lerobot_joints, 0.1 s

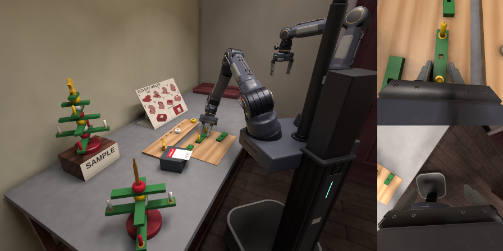R joints -10 11 9 98 -21 79 24, 407 -181 376, 0 0 -100, 0 -100 0, 110. L joints -14 68 -33 93 -20 49 -31, 397 318 23, -40 41 -82, 72 69 0, 40. Torso joints 576. Base. Camera -653 719 656, 86 -24 -45, -28 -96 -1
{"right_j1.pos": -9.8, "right_j2.pos": 11.3, "right_j3.pos": 8.6, "right_j4.pos": 97.6, "right_j5.pos": -21.1, "right_j6.pos": 78.6, "right_j7.pos": 23.9, "right_grip.pos": 100, "left_j1.pos": -13.7, "left_j2.pos": 68.3, "left_j3.pos": -33.0, "left_j4.pos": 92.9, "left_j5.pos": -20.1, "left_j6.pos": 48.9, "left_j7.pos": -31.3, "left_grip.pos": 36, "t1.pos": 575.8, "forward.pos": 0.0, "left.pos": 0.0, "turn_left.pos": 0.0}

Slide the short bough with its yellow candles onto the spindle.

{"right_j1.pos": -9.7, "right_j2.pos": 11.3, "right_j3.pos": 8.6, "right_j4.pos": 97.6, "right_j5.pos": -21.1, "right_j6.pos": 78.6, "right_j7.pos": 23.9, "right_grip.pos": 100, "left_j1.pos": -13.8, "left_j2.pos": 68.0, "left_j3.pos": -33.1, "left_j4.pos": 93.3, "left_j5.pos": -20.1, "left_j6.pos": 48.3, "left_j7.pos": -31.3, "left_grip.pos": 0, "t1.pos": 575.8, "forward.pos": 0.1, "left.pos": -0.1, "turn_left.pos": 0.0}
